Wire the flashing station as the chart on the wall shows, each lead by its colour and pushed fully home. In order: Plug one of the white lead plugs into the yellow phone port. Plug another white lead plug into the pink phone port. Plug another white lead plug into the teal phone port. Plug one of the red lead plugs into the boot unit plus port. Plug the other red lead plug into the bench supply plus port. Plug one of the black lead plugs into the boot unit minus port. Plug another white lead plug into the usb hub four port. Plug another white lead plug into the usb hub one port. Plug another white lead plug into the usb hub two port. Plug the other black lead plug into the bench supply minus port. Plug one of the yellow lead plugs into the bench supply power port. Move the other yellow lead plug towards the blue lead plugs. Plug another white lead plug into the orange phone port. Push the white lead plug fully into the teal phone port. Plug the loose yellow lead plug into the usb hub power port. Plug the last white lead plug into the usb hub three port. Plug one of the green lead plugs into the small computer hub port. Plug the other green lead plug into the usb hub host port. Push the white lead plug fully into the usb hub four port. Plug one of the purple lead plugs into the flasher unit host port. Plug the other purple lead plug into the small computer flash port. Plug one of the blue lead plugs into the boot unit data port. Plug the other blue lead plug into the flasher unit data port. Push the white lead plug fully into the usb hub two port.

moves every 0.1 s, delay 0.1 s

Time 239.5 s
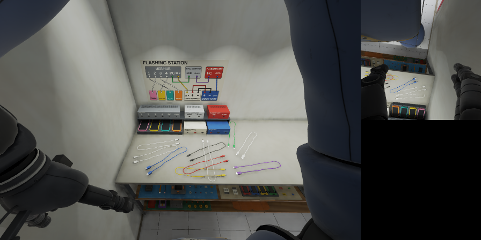C540 R446585269499600500400499492152t500408677i515590678m485590678e527444323

hold
hold
hold
R502507509500503500500t500508500i500492500m500492500
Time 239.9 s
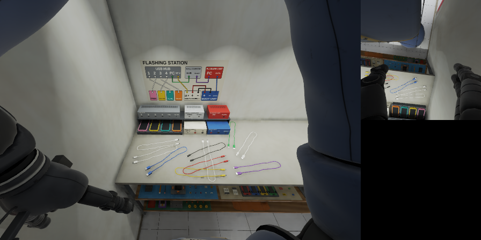C540 R446585269499600500400499492152t500408677i515590678m485590678e527444323

R507515521500507500500t500512500i500488500m500488500
R511522533500510501500t500511500i500489500m500489500
R514526540500512501500t500509499i500490499m500490499e517517525
R516529544501514501500t500506499i500489499m500489499e518518525
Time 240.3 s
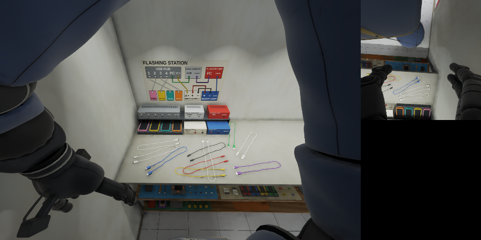C540 R449591278499600500400499501136t500420677i515579679m485579679e530449331

R516531546501515501500t500506500i500489500m500489500e519522528
R516532546501515501500t500506500i500488500m500488500e520524529
R516532547502515501500t500507500i500488500m500488500e521525528
R516532548502515501500t500508500i500488500m500488500e521526526
